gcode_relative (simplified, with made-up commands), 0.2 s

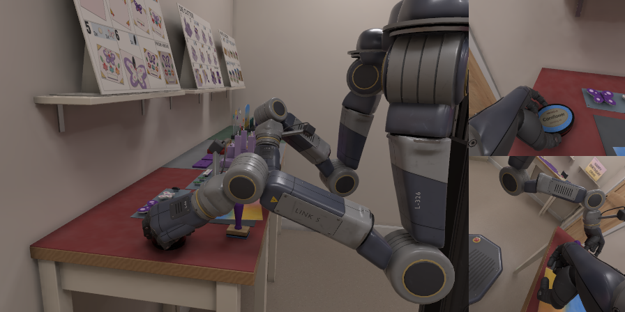R 320 -24 856, 0 0 -100, -1 100 0, 12, tips 17 28 106, 18 66 107, 6 44 75, -10 40 66, -21 39 60. L 507 162 841, 30 -54 -78, -89 -45 -3, 41, tips 17 -8 125, 16 -82 125, 6 -45 63, -10 -43 56, -22 -41 51. Base. Camera 255 761 1144, 19 -96 -22, -98 -20 1

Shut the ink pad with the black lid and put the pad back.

T1 G91 G1 X0.0 Y0.0 Z0.0 A0.0 B0.0 C0.0 S12.7
T2 G91 G1 X0.1 Y-0.3 Z-3.5 A0.6 B0.9 C0.0 S25.5
